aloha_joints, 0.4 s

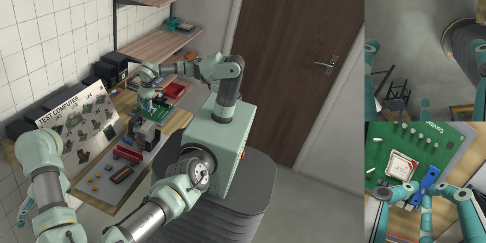R joints 78 59 -88 85 -129 100 89, 507 -433 67, -1 -5 -100, 5 100 -5, 12, tips 0 -19 147, 10 7 144, -8 8 146. L joints 135 81 -110 119 -125 139 -86, 329 427 307, -1 0 -100, 30 -95 0, 142, tips 0 82 147, 71 -41 147, -71 -41 147. Torso joints 370. Base. Camera -89 765 1011, 24 -76 -60, -92 -38 12
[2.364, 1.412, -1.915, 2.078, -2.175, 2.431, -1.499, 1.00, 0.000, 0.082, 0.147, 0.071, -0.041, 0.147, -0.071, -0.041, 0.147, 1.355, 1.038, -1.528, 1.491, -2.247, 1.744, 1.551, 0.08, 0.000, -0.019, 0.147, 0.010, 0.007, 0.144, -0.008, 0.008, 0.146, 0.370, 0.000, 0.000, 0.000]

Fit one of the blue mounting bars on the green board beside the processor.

[2.364, 1.412, -1.916, 2.078, -2.175, 2.430, -1.499, 1.00, 0.000, 0.082, 0.147, 0.071, -0.041, 0.147, -0.071, -0.041, 0.147, 1.348, 1.036, -1.526, 1.488, -2.254, 1.733, 1.561, 0.00, 0.000, -0.008, 0.142, 0.005, 0.003, 0.141, -0.001, -0.001, 0.140, 0.370, 0.000, 0.000, 0.000]
